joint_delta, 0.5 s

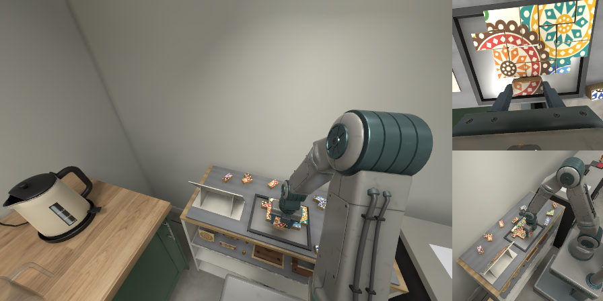R joints -5 26 3 133 -3 20 13, 417 48 868, 0 0 -100, -4 -100 0, 58. Torso joints 532. Base. Camera 6 174 1555, 75 22 -62, 28 -96 0

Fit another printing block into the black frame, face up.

R498530496497497472501490 B500500500
